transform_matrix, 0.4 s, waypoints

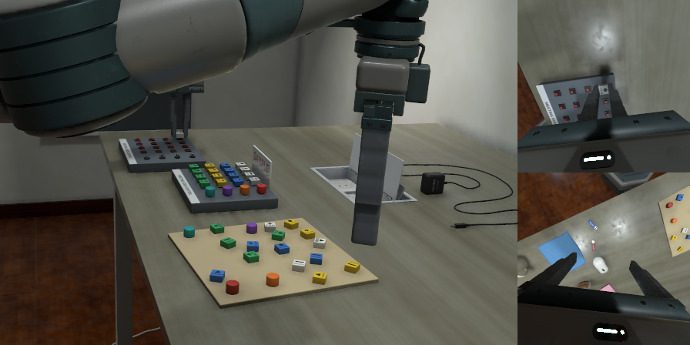R 673 -340 283, 0 0 -100, 29 96 0, 128. L 425 854 48, 0 0 -100, 97 24 0, 22. Base. Camera 491 -1001 534, 9 95 -31, 100 -7 5
right matrix: -0.958 0.286 0.002 0.673 0.286 0.958 0.004 -0.340 0.000 0.004 -1.000 0.283; gripper: 0.128
left matrix: -0.235 0.972 0.002 0.425 0.972 0.235 0.002 0.854 0.002 0.003 -1.000 0.048; gripper: 0.022
base: 0.000 0.000 0.000

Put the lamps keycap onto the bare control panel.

right matrix: -0.958 0.286 0.002 0.673 0.286 0.958 0.006 -0.341 0.000 0.006 -1.000 0.283
left matrix: -0.220 0.976 0.000 0.425 0.976 0.220 0.006 0.854 0.006 0.001 -1.000 0.046; gripper: 0.037
